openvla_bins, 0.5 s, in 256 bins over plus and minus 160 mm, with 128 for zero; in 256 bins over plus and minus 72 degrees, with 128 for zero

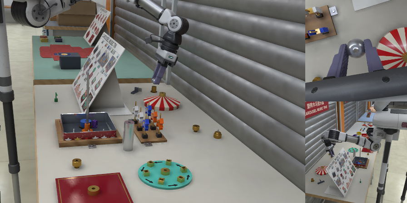R 13 -85 1414, -37 90 22, -26 -32 91, 29. Base. Camera 509, 7 -95 -31

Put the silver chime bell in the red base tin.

128 128 128 128 128 128 0 45 65 128
